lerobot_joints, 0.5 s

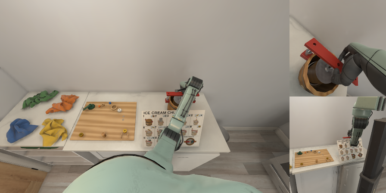R joints 57 37 82 11 -82 -31, 511 -568 216, -7 -16 -99, 90 -44 1, 19, tips 23 30 129, 23 81 131, 8 54 76, -13 51 68. Torso joints 804. Base. Head -25 49. Camera 101 -35 872, 60 -28 -75, -43 -90 0
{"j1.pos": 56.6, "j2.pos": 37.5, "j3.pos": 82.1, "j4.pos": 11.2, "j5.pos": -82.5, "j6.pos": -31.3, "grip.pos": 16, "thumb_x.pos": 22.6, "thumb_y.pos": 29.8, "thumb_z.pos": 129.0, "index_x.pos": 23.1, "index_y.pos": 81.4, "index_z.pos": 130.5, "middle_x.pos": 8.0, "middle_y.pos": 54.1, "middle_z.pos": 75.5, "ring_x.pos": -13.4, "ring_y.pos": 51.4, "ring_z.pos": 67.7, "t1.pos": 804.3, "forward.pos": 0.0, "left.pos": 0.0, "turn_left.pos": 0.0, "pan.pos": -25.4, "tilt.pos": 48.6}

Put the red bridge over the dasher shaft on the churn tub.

{"j1.pos": 56.6, "j2.pos": 36.4, "j3.pos": 80.8, "j4.pos": 11.3, "j5.pos": -80.1, "j6.pos": -31.8, "grip.pos": 3, "thumb_x.pos": 23.1, "thumb_y.pos": 39.2, "thumb_z.pos": 125.5, "index_x.pos": 24.8, "index_y.pos": 71.2, "index_z.pos": 126.3, "middle_x.pos": 8.0, "middle_y.pos": 53.7, "middle_z.pos": 75.8, "ring_x.pos": -13.4, "ring_y.pos": 50.5, "ring_z.pos": 68.2, "t1.pos": 804.4, "forward.pos": 0.1, "left.pos": 0.0, "turn_left.pos": 0.0, "pan.pos": -25.3, "tilt.pos": 48.6}
